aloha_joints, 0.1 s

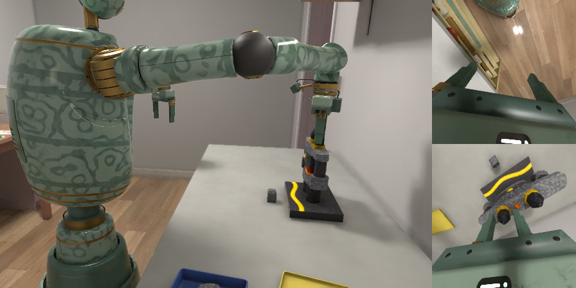R joints 112 53 -108 66 -113 106 -143, 560 -444 220, 0 0 -100, 86 51 0, 40. L joints 103 56 -96 128 125 -105 113, 382 220 183, 0 0 -100, -15 99 0, 110. Torso joints 330. Base. Camera -146 -972 422, 54 80 -26, 83 -55 2
[1.796, 0.978, -1.675, 2.234, 2.177, -1.835, 1.980, 1.00, 1.957, 0.924, -1.892, 1.156, -1.970, 1.854, -2.489, 0.36, 0.330, 0.000, 0.000, 0.000]

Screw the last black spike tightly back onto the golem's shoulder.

[1.796, 0.978, -1.674, 2.233, 2.177, -1.835, 1.979, 1.00, 1.955, 0.921, -1.891, 1.151, -1.969, 1.853, -2.493, 0.21, 0.330, 0.000, 0.000, 0.000]
